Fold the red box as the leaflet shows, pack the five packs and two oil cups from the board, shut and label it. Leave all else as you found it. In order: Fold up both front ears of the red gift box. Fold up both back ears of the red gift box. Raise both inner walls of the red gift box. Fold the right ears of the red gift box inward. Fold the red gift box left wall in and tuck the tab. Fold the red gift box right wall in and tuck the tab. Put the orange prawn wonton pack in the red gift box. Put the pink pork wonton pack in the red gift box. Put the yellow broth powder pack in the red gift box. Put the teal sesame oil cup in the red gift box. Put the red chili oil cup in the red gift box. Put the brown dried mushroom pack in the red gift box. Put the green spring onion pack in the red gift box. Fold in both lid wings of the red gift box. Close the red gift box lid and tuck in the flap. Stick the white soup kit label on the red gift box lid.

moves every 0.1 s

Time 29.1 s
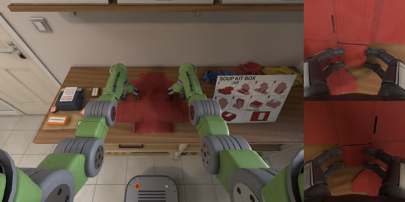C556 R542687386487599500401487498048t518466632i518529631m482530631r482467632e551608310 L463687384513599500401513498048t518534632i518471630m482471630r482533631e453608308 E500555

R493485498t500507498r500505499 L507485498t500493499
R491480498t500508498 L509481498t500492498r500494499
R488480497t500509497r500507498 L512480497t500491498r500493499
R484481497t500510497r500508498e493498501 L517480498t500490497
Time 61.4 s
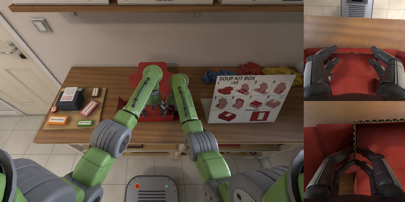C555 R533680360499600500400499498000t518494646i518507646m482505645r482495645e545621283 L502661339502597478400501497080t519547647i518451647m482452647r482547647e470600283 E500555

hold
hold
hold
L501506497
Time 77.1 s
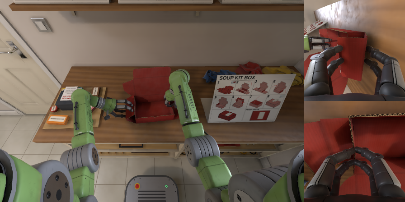C555 R531669364498599515401499489000t517497645i518507647m482505644r482495645e545620280 L466666348577563510437578492055t519535647i518464646m482465646r482535647e443618270 E500555

L521493509t500486497i500519496m500519496r500480495
L522496510t500480494i500527492m500527492r500472491
L521501508500500502500t500485496i500520494m500520494r500479494
L519504506500500504500t500498500i500503500m500504500r500494499
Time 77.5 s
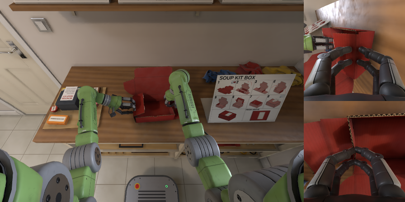C555 R531669364498599515401499489000t517497645i518507647m482505644r482495645e545620280 L474664351577563510437577492010t519515642i518489640m482490640r482511640e446618271 E500555

L514507504499500509500t500514505i500482507m500481507r500520507
L509509503498500513500t500509505i500486507m500482508r500518508
L506512502498500514500m500490504r500518508
L505517501498500513500i500501501m500502501r500515507
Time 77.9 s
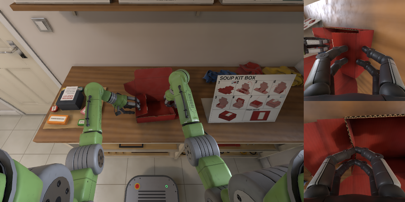C555 R531669364498599515401499489000t517497645i518507647m482505645r482496645e546620281 L477665352568573509427568492033t519525646i518476646m482475647r482513641e449617271 E500555

L505521501497500511500t500499500i500501500m500503499r500511506
L504524501497500509500t500493498i500512496m500512496r500503504
L504526501497501507500t500484494i500524491m500523491r500495502
L505526501497501506500t500478491i500534485m500532485r500490500
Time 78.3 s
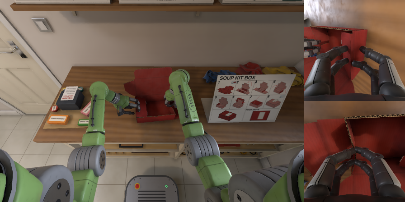C555 R531669364498599515401499489000t517497645i518507647m482505645r482496645e546620281 L476669352557582510419557490026t519520646i518478646m482478646r482502634e450618271 E500555

L505525501497501505500t500487494i500528488m500528488r500497505
L505524500496501504500t500512506i500498502m500499502r500523517
L505524500t500518508m500498502r500529519
Lr500534520
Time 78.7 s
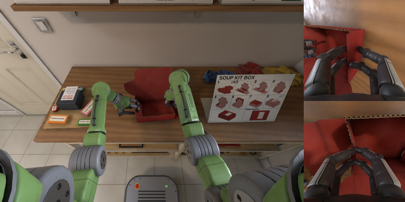C555 R531669365498599515401499490000t517498644i518507647m482505645r482496645e545620282 L475671353553584510416554490018t519513644i518479647m482478647r482496629e450618272 E500555

Lt500504501m500503500r500543523
Li500505500m500505500r500550524
R504517499 L508520500t500502500i500502499m500503499r500557522
L507525500496501500500t500504500i500500499m500500499r500563520
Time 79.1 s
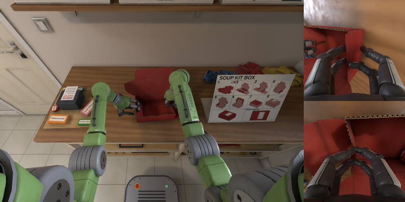C555 R531669365498599515401499490000t517498644i518507647m482505645r482496645e546620282 L475671353553584510416554491029t519521647i518476648m482476648r482494628e451618271 E500555

L506531500496501498500t500504500r500567519
L506537500496501496500i500501499m500500499r500571518
L505534502497502494500i500503498m500503498r500536505
R503517498498500499500 L499525501499501493500i500505498m500506498r500495499
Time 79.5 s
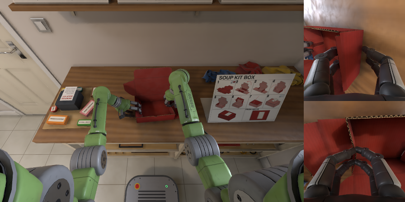C555 R530669364497599515401499489000t517498644i518508647m482506645r482496645e545620281 L475678352558581510420559492038t519525647i518471647m482471647r482539647e449621271 E500555

R502517499 L499530499498501492500t500497500i500503499m500503499r500502500
L500530499497501493500t500495500i500502499m500502499r500499501
L500528498497501495500t500498501i500501499m500501499r500500502
L503526498497500498500i500501499m500501499r500502503
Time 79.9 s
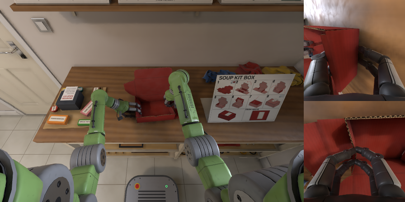C555 R530669365498599516401500489000t517498644i518508647m482506645r482496645e545621282 L475682354564576511424564493036t519515645i518463647m482463647r482518643e448623274 E500555

L504525498496501500500i500501500m500501500r500503504
L505523497495501500500i500501500m500501500r500504504
L505522497496501500500t500494498i500521496m500521496r500494498
L505521496496501500500t499483492i500542487m500541487r500478488
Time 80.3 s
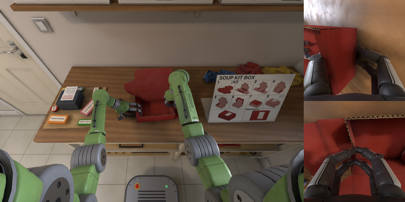C555 R530669364498599515401500489000t517498644i518508647m482506645r482496645e545620282 L475683354561578510422562492032t519509643i518461646m482461647r482508642e448623274 E500555

L505520496496501501500t499476485i500554476m500553476r500469478
Lt500481487i500545480m500545479
L503520496497501499500t500481488i500536485m500536484r500471480
L502520496497501497500i500529489m500529488r500471481
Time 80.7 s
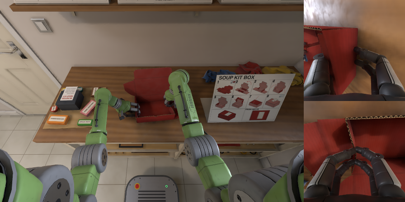C555 R530669364498599515401499489000t517498644i518508647m482506645r482496645e544620281 L475683354557582509418557492008t518505641i518480640m482481641r482508641e448622274 E500555

L502520496497500497500i500530488m500530487r500470480
Lm500531487
hold
hold
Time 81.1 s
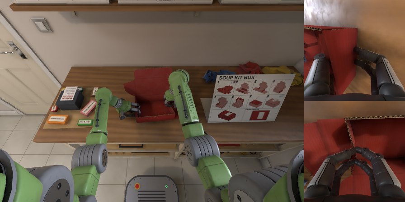C555 R530669364498599515401499489000t517498644i518508647m482506645r482496645e545620281 L475683354555583509418556492007t518504641i518481641m482481642r482507641e449622273 E500555

hold
hold
L502519496497501494500t500484490i500526489m500527488r500474483
L501517496498501493500t500493496i500511496m500512496r500488494
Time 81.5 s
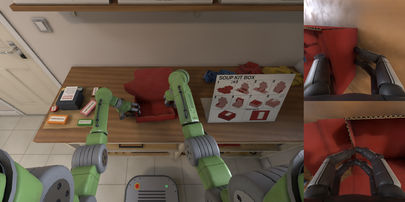C555 R530669364498599515401499489000t517498644i518508647m482506645r482496645e545620281 L475683354556583509418556492008t518504641i518481641m482481642r482507641e449622274 E500555

L501515496498501492500t500501500i500499500m500499500r500500501
L501513496498501491500t500501500m500499500r500501500
L500511496498500491500t500502500i500500501m500499500r500502500
L500510496498500492500t500502500i500501500r500503501
